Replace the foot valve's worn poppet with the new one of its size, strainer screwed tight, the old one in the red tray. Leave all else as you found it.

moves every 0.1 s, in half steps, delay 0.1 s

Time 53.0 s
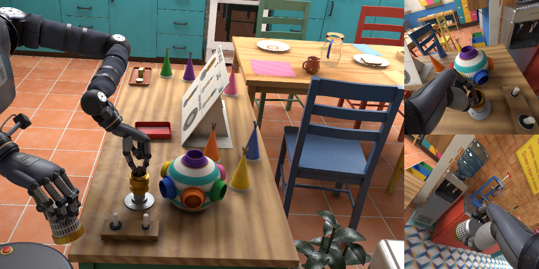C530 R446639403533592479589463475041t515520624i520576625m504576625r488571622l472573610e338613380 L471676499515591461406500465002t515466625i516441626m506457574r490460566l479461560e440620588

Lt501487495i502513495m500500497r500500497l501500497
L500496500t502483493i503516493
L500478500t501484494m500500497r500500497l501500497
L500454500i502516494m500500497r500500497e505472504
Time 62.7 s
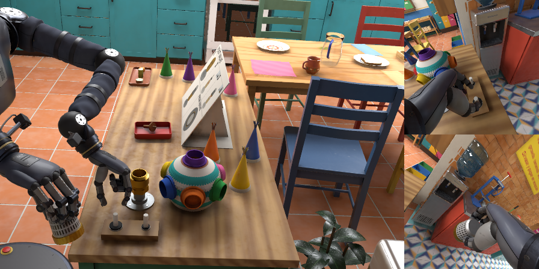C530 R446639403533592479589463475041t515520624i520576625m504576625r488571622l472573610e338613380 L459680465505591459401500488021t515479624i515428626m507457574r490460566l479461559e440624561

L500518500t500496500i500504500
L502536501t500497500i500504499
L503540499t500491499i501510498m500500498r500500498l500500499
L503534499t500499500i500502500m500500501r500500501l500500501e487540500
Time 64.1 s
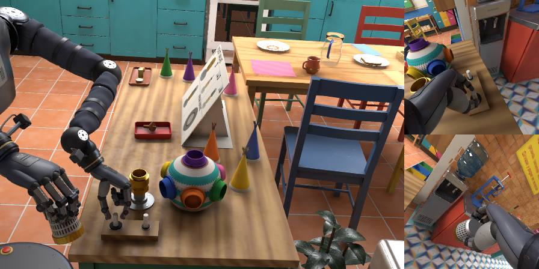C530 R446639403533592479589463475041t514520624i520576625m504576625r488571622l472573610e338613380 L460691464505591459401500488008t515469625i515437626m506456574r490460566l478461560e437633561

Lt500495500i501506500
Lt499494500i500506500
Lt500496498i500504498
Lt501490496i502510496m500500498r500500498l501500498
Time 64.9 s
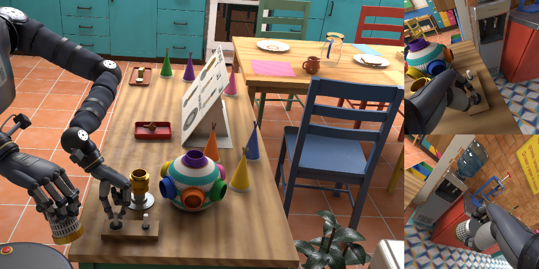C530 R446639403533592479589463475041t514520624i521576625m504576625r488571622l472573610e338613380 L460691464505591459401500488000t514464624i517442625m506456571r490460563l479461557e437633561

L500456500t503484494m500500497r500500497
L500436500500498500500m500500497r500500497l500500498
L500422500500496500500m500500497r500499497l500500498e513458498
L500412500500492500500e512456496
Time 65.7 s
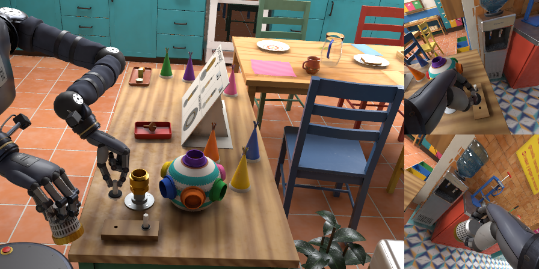C530 R446639403533592479589462475041t514520624i521576625m504576625r488571622l472573610e338613380 L461659469510591459403500476000t514464624i516442625m506456564r490459557l479460552e441619563

L524476585500486500500m500499498r500499499l500499499e506488570
L527494591500486500500e502498577
L526500586500488500500e497500571
L522512574502492501500e494504568
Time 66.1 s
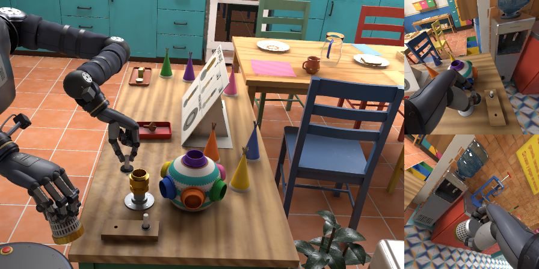C530 R446639403533592479589463475041t514520624i521576625m504576625r488571622l472573610e338613380 L467656486514591460405500467000t514464624i516442625m506455562r490458556l478459551e442618579

L518522562e489522560
L513534545500498500500
L507540528
L504538512
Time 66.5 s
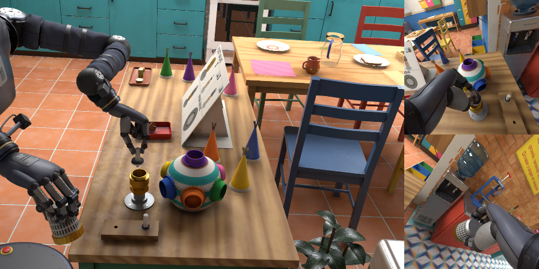C530 R446639403533592479589463475041t514520624i521576625m504576625r488571622l472573610e338614380 L470662498515591461406500465000t514464624i516442625m506455562r490458556l478459551e439623589

L501530503
Rt504529492 L500518500
hold
hold
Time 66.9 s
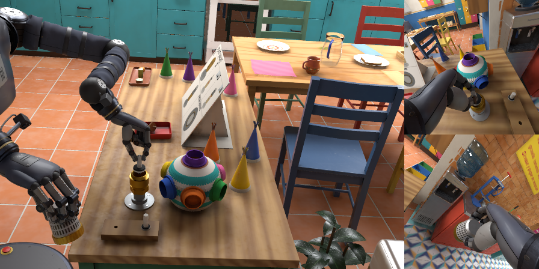C530 R446639403533592479589463475041t515520624i521576625m504576625r488571622l472573610e338614380 L471667498515591461406500465000t514464624i516442625m506455562r490458556l478459551e439625589

hold
L498502499t504484495r499499500l500499500
L498506499
L498510499
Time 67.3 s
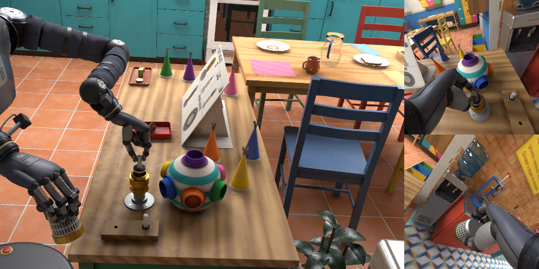C530 R446639403533592479589463475041t515520624i521576625m504576625r488571622l472573610e338614380 L471668498515591461406500465001t515464624i516442625m506455562r490457556l478458551e439626589

L498510499
L498510499
L500510500
L499510502
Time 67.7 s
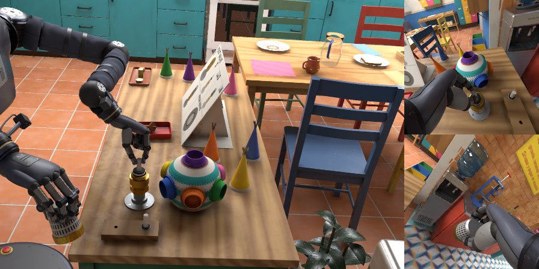C530 R446639403533592479589463475041t515520624i521576625m504576625r488571622l472573610e338614380 L471670498515591461406500465001t515464624i516442625m506455562r490457556l478458551e438627589

L499510502
L500512500
L500512500
L500510500
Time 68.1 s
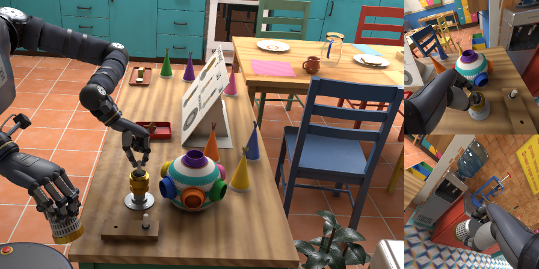C530 R446639403533592479589463475041t515520624i521576625m504576625r488571622l472573610e338614380 L471673498515591461406500465001t515464624i516442625m506455562r490457556l478458551e438628589

L499510502
L499510502
L500510500e500498500
L500510500
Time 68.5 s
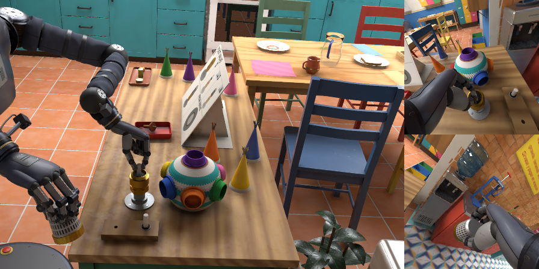C530 R446638403533592479589462475041t515520624i521576625m504576625r488571622l472573610e338613380 L471675498515591461406500465001t515464624i516442625m506455562r490457556l478458551e437629589

L500510500
L498508499
Rt501529492m500490497 L498504499
hold
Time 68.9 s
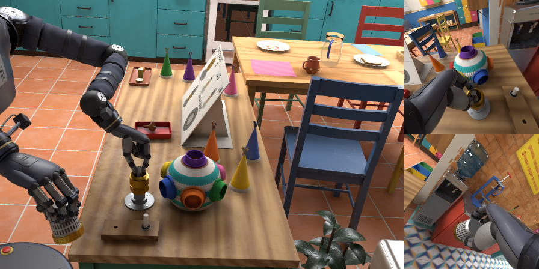C530 R446639403533592479589463475041t515520624i521576625m504576625r488571622l472573610e338613380 L471677498515591461407500465001t515464624i516442625m506455562r490457556l478458551e437630589

hold
Lt502488496i502513495
Lt501496499i501504499
Lt500501500i500499500
Lt500502500i500498500
Lt500503500i499497500
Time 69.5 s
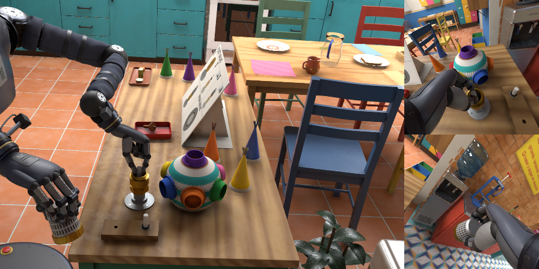C530 R446639403533592479589463475041t514520624i521576625m504576625r488571622l472573610e338613380 L470677498515591461406500465003t515465624i516439626m506455562r490457556l478458551e437630589

Lt500504500i499497500
Lt500509500i499492500m500501505r500501502l501502502
Li500494500m500501504r500502506l500501503
Lm500501507r500501504l500501504
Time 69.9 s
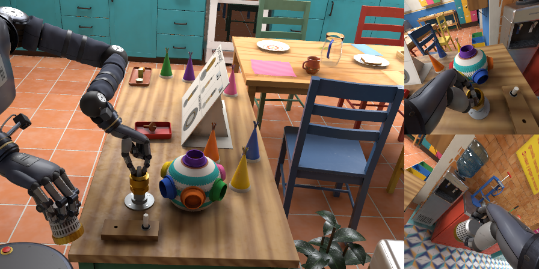C530 R446639403533592479589463475041t514520624i521576625m504576625r488571622l472573610e338613380 L470677498515591461406500465010t515470624i515434626m506456565r490458557l478459552e437630589

Lt500505500m500500504l500501503
L499494502t500501500m500499504r500500502l501502504
L499472502m500500502l501501504
L501448503m500500502r500500502l501501503
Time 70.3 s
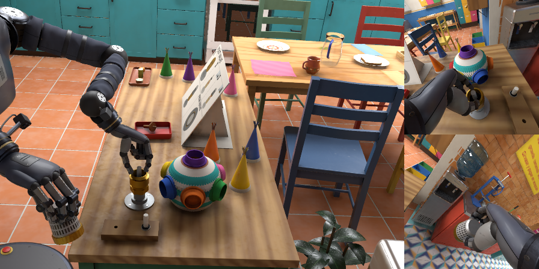C530 R446639403533592479589463475041t514520624i521576625m504576625r488571622l472573610e338613380 L470674498515591461406500465017t515475624i515431626m506456571r490459562l478461558e438629589

L501424503m500500502r500500502e511460504
R501498504500498500500 L499410508m500500502r500500502e512450507
R504500529501490504500 L496406524500496500500m500500502r500500502e508450513
R512500562501482509500 L493412542501490503500e503456522
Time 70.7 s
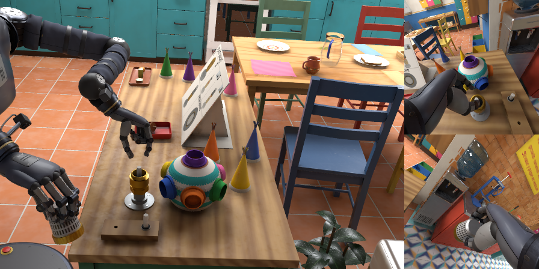C530 R447639406532593481590464477041t514520624i521576625m504576625r488571622l472573610e339613380 L470656501516591461407500463016t515475624i515431626m506456573r490459565l479462559e440619591

R519500583500476511500 L492428563501482503500m500500501r500501501e497462537
R523502594500472511500 L490448581502478501500e490474545
R526504599500468513500 L486466591502476501500e483484558
R526504599502468513500 L486482597501476503500e477484564
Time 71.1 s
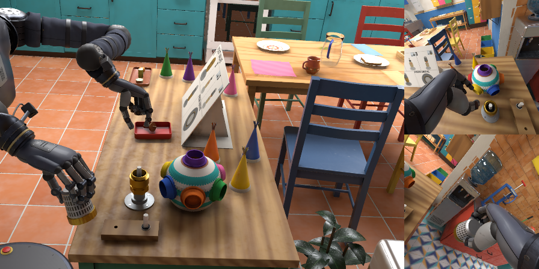C530 R451639423528595486595471494041t514520624i521576625m504576625r488571622l472573610e354601379 L468644515520591464412500452016t515475624i515431626m507456574r490460566l479462559e438613601

R527502597502470513500 L485490601501476503500e471468575
R527502597502470513500 L485494601503476503500e466466575
R524502598502468513500 L485494601503476503500e461462571
R524502598502468513500 L485494601502476501500e455470571
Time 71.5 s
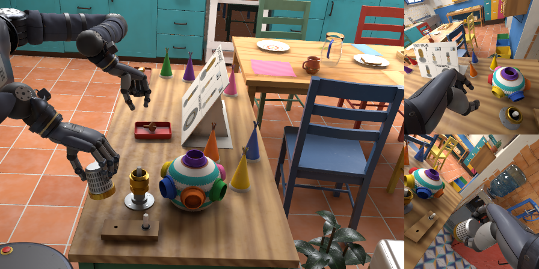C530 R457641447519598493596483520041t514520624i521576625m504576625r488571622l472573610e374588383 L465642540525592470424499435016t515475624i515431626m507456574r490460566l479462559e430606617

R527502597502470513500 L485494599502476501500e452484568
R527502597502470513500 L485494599503476503500
R527502597502470513500 L485494599501478503500
R527504597502470511500 L485494595501478503500
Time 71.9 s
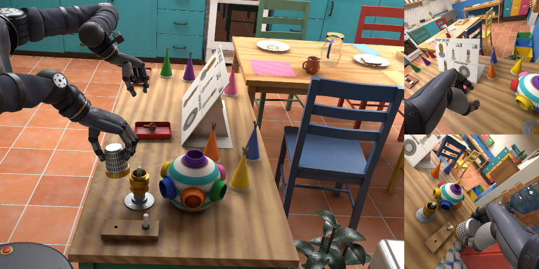C530 R462642466510599497592492539041t514520624i521576625m504576625r488571622l472573610e393579394 L463640559529592475435499424016t515475624i515431626m507456574r490460566l479462559e418604632

R527506597502470511500 L485494588504478501500
R524514592502470511500 L488494579502480501500
R522526580501478509500e562500559 L491496567502484501500
R517538566502488505500e551506553 L491496559501486503500
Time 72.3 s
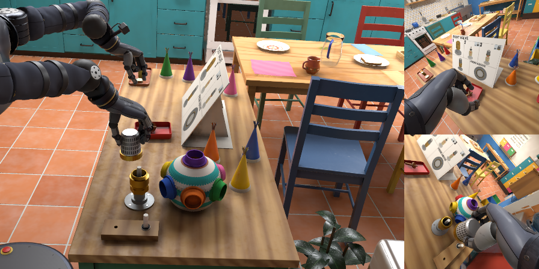C530 R468644487501600499581499558041t514520624i521576625m504576625r488571622l472573610e409577408 L460639578532593480448500415016t515475624i515431626m507456574r490460566l479462559e406604642

R511544546 L492496546502488501500
R508546531 L494496534502492501500
R505542517 L496498518500496500500
R504536508500500500500 L498498506500498500500
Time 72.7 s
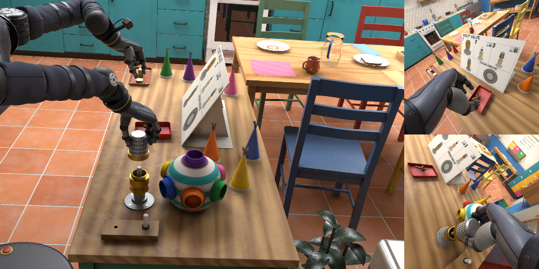C530 R471654497500600500579500561041t514520624i521576625m504576625r488571622l472573610e416581414 L459639588532593483455500411016t515475624i515431626m507456574r490460566l479462559e400604646

R501520504 L500500500
hold
hold
hold
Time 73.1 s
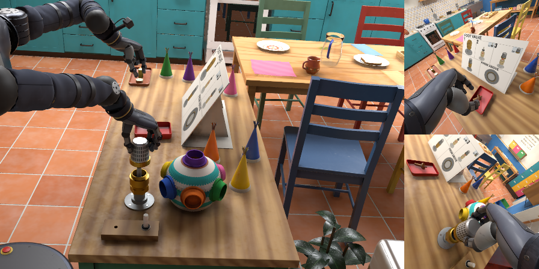C530 R471658498499600500579501561041t514520624i521576625m504576625r488571622l472573610e417583415 L459639588532593484455500411016t515475624i515431626m507456574r490460566l479462559e400604646

hold
hold
R501500498t503529492
hold
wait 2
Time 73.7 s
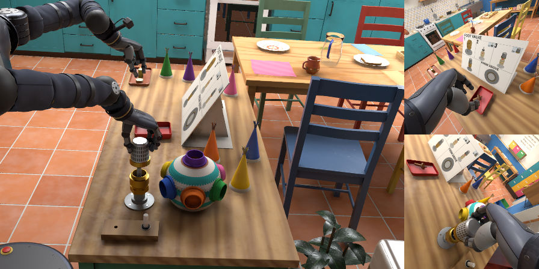C530 R471658498499600500579500561041t514520624i521576625m504576625r488571622l472573610e417583415 L459639588532593484455500411016t515475624i515431626m507456574r490460566l479462559e400604646

R498516499
R496534499
R496540499
R498532499
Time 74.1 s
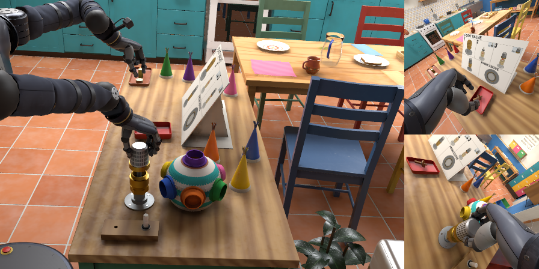C530 R470664498499600500579500561041t514520624i521576625m504576625r488571622l472573610e418586415 L459639588532593484455500411016t515475624i515431626m507456574r490460566l479462559e400604646

R498516499
R497504501
hold
hold
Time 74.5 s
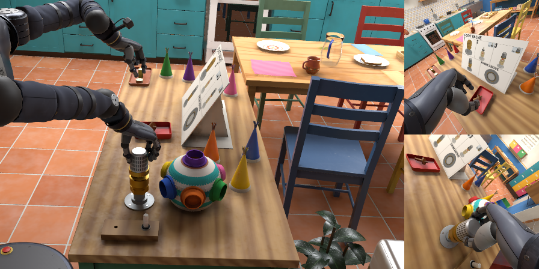C530 R470666498499600500579500561041t514520624i521576625m504576625r488571622l472573610e419588415 L459639588532593484455500411016t515475624i515431626m507456574r490460566l479462559e400604646

hold
R500502500
R500506500
R500508500
R500508500
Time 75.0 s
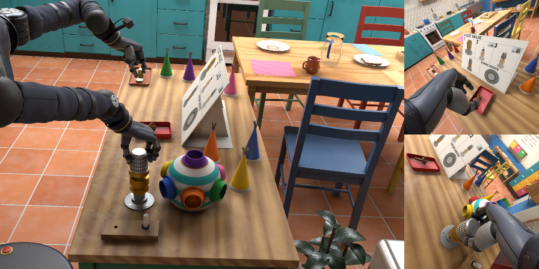C530 R470667498499600500579500561041t514520624i521576625m504576625r488571622l472573610e419588415 L459639588532593484455500411016t515475624i515431626m507456574r490460566l479462559e400604646

R500508500
R500508500
R498508499
R498508499
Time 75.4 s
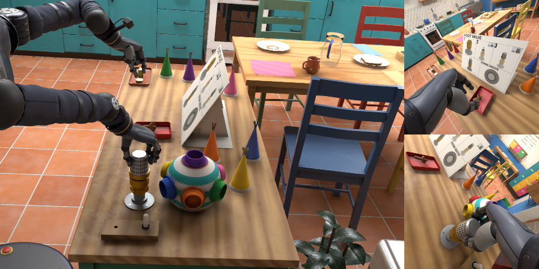C530 R470669498500600500579500561041t514520624i521576625m504576625r488571622l472573610e419589415 L459639588532593484455500411016t515475624i515431626m507456574r490460566l479462559e400604646

hold
R500498500
hold
hold
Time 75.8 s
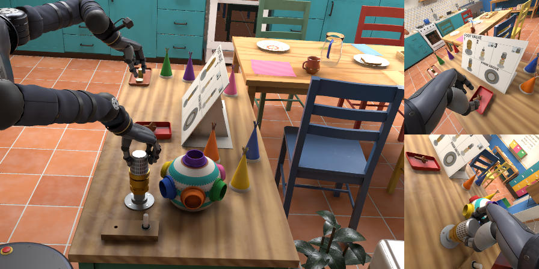C530 R471669498499600500579500561041t514520624i521576625m504575625r488571622l472573610e419589415 L459639588532593484455500411016t515475624i515431626m507456574r490460566l479462559e400604646

R498500499
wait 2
R500500500500512500500t503525494i500484497m501491498
R502500501500532500500t502522495i500486497m501492498
R502502501498562499500t502520496e515526516
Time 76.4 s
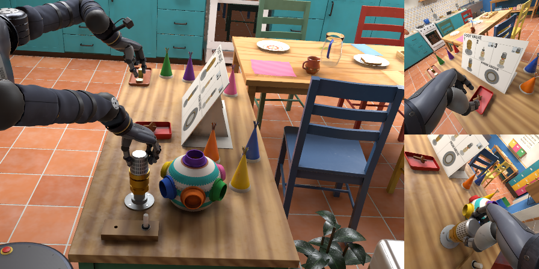C530 R471669498500600500583500556041t514519624i521576625m504576625r488571622l472573610e420590416 L459639588532593484455500411016t515475624i515431626m507456574r490460566l479462559e400604646

R502502501498590499500t502519496i499487497m500493498
R503502499500604500500i499488498
R503502499500608500500
R503502499498610499500t502521496i499487498
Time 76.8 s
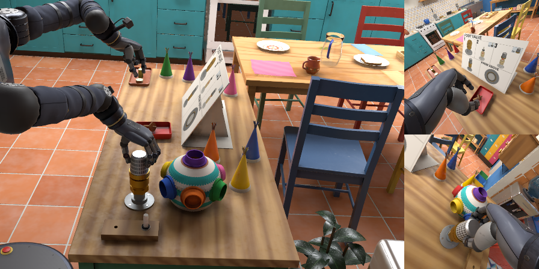C530 R471669498500600501598501481042t515519624i521576625m504575624r488571622l472573610e427595427 L459639588532593484455500411016t515475624i515431626m507456574r490460566l479462559e400604646

R503502499497610501500
R501502498497608501500t502522495
R501502498497608501500e521522584
R499502497497610501500e514492586
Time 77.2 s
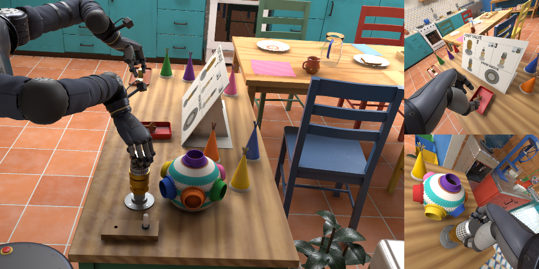C530 R471669498500600501561500421042t515518625i521575625m504575624r488571622l472573610e433600446 L459639588532593484455500411016t515475624i515431626m507456574r490460566l479462559e400604646

R499502497499610502500e508474584
R499502497500608500500e504482572
R501502498500608500500
R500500500500608500500e503548533
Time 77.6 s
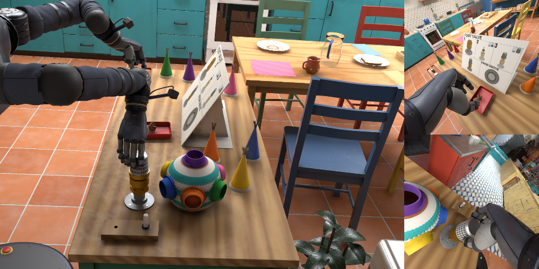C530 R471669498500600500472500404042t515518625i521575625m504575624r488571622l472573610e435598461 L459639588532593484455500411016t515475624i515431626m507456574r490460566l479462559e400604646

R498502499500608500500
R499502497500608500500
R498502499500608500500
R498502499500608500500e500516477
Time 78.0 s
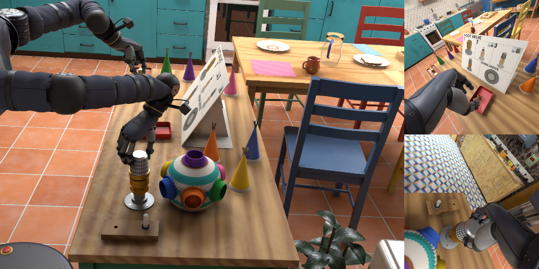C530 R471669498500600500415500447041t515518624i521575625m504575624r488571622l472573610e435607463 L459639588532593484455500411016t515475624i515431626m507456574r490460566l479462559e400604646

R499502497500608500500
R498502499502608501500
R498502499503608499500
R498504499501608498500
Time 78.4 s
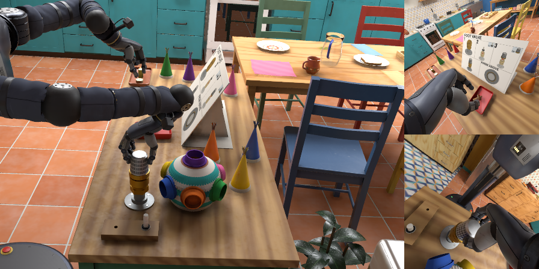C530 R471669498500600499403500526041t515518624i521575625m504575624r488571622l472573610e434609448 L459639588532593484455500411016t515475624i515431626m507456574r490460566l479462559e400604646

R498502499501604498500
R500502500502568501500
R500502500502526501500
hold
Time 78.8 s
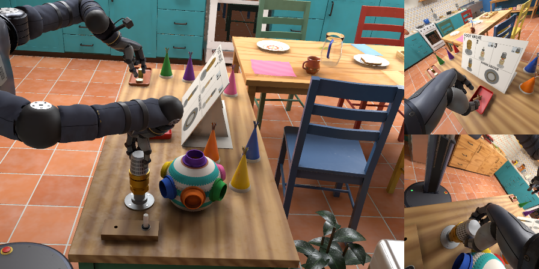C530 R471669497499600500436499577042t514519624i521576625m504575624r488571622l472573610e430610434 L459639588532593484455500411016t515475624i515431626m507456574r490460566l479462559e400604646

hold
R500500500500500500500
hold
hold
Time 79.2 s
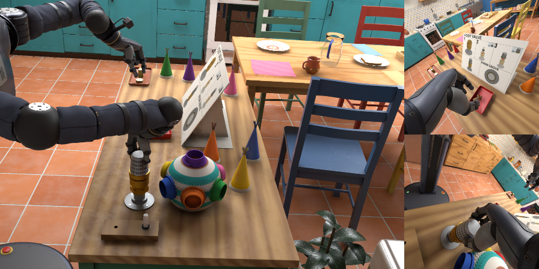C530 R471669498498600499437499577042t514519624i521576625m504575624r488571622l472573610e430610434 L459639588532593484455500411016t515475624i515431626m507456574r490460566l479462559e400604646

hold
R500498500500500500500
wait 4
R500502500501498498500t501511499i500493499m500497500
R499502502501496496500t500499500i500499500m500499500
R499502502501496496500t500499500i500501500m500501500r500502500l500502500
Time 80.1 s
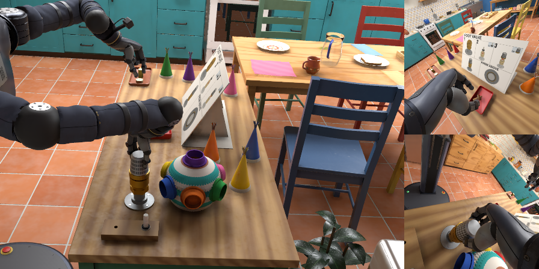C530 R471669498499600499436500577042t515518625i521576625m504575625r488571622l472573610e430610434 L459639588532593484455500411016t515475624i515431626m507456574r490460566l479462559e400604646

R500502500501490498500t500498500i500503500m500503500r500503500l500503500
R500502500502474501500t500498500i500504500m500505500r500505500l500505500
R500502500499452502500t500497500i500503500
R500500500500426500500t500497500i500501500m500501500r500505500l500506500
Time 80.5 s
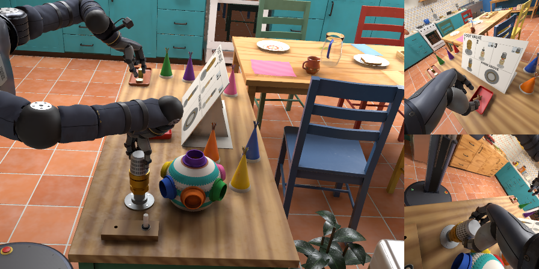C530 R471669498500600500425500566049t515515625i521579625m504579625r488575622l472577610e432610439 L459639588532593484455500411016t515475624i515431626m507456574r490460566l479462559e400604646

R499500502500406500500r500505500
R499500502498396499500t500500499
R499498502498394499500t500501500
R500498500498394499500e501478562
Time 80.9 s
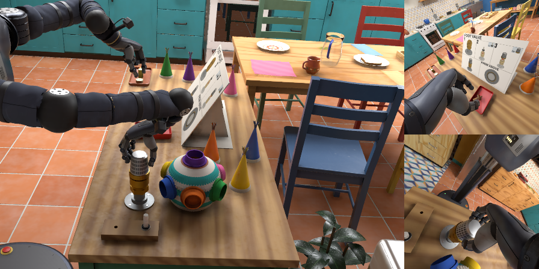C530 R471669498500600501400500501051t515513624i521580625m504579625r488580622l472582610e435609458 L459639588532593484455500411016t515475624i515431626m507456574r490460566l479462559e400604646

R501498498498392499500
R501498498498392499500
R498500499500394500500e501486498 Le502500501
R500500500500394500500
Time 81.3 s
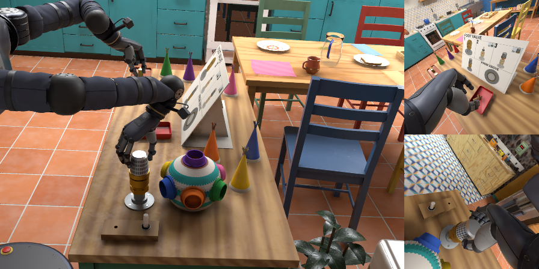C530 R471669498500600501438500421050t515514625i521580625m504579625r488580622l472582610e435604462 L459639588532593484455500411016t515475624i515431626m507456574r490460566l479462559e400604646

R500500500500394500500
R500498500498396499500
R498498499498396499500
R498500499500396500500
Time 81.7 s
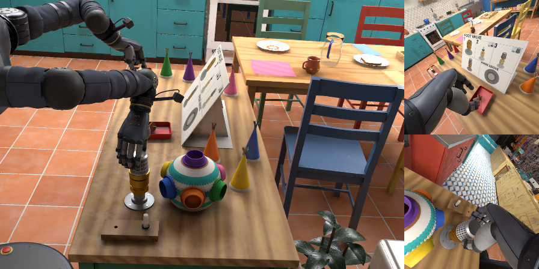C530 R471669498500600500504500400050t515514625i521580625m504579625r488580622l472582610e434597455 L459639588532593484455500411016t515475624i515431626m507456574r490460566l479462559e400604646

R500500500500396500500
R501500498500396500500m500501501
R499498497502396501500
R498498499502394501500
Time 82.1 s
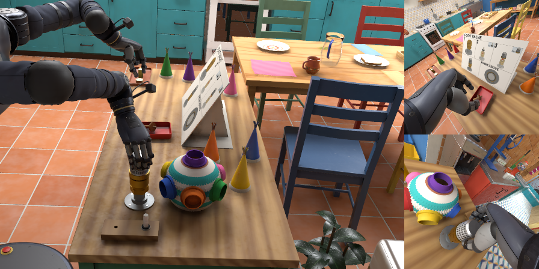C530 R471669498500600500575500434051t515514625i521580625m504580625r488580622l472582610e431590440 L459639588532593484455500411016t515475624i515431626m507456574r490460566l479462559e400604646

R498500499500394500500
R500500500500396500500
R500500500502398501500
R501500498502406501500e468488442
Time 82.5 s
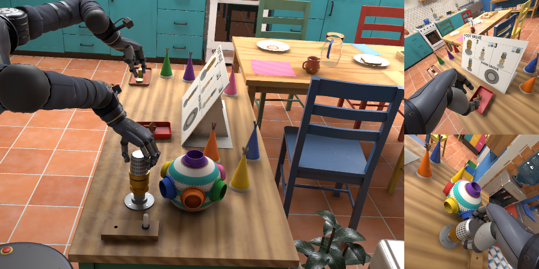C530 R471669498500600499598500518051t515514625i521580625m504580626r488580622l472582610e424587423 L459639588532593484455500411016t515475624i515431626m507456574r490460566l479462559e400604646

R501500498502414501500
R503498499502434501500
R504498499502470501500
R504498499502494501500
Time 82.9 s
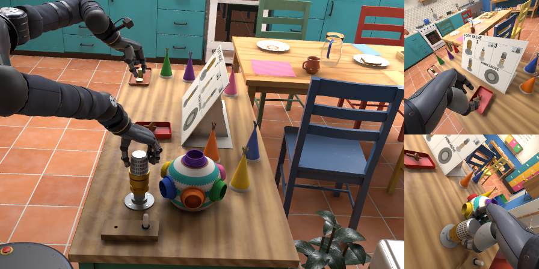C530 R471669498500600499579500561051t515514625i521580625m504580626r488580622l472582610e420584419 L459639588532593484455500411016t515475624i515431626m507456574r490460566l479462559e400604646

hold
hold
R501500498500502500500t500505500i500495500m500494500r500495500l500497499
R500500500500504500500
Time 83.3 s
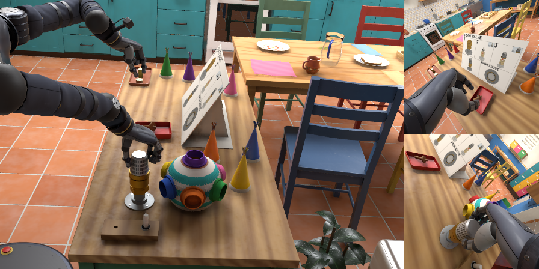C530 R471669498500600500579500561051t515514625i521580625m504580626r488580622l472582610e420584418 L459639588532593484455500411016t515475624i515431626m507456574r490460566l479462559e400604646

R500500500500510500500t500505500i500495500m500494500r500495500l500496500
R500500500500522500500t501505499i500498500m500499499r500495500l500494500
R500502500500554500500t502517497i500492499m500496499e510538502
R500502500500584500500t503528493i499486497m500493498
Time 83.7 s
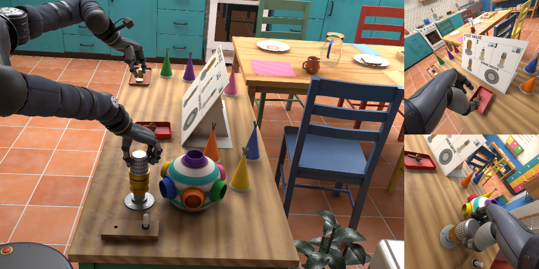C530 R471669498499600500587501550044t514517625i521577626m504576625r488573622l472575609e421588419 L459639588532593484455500411016t515475624i515431626m507456574r490460566l479462559e400604646

R500500500500602500500t504531491i499483496m500491497
R501500503498608499500i499482496m500490497r500498500l500498500
R504500501498610499500t503528493
R504500501498610499500t503527493i499484497m501491498r500498500
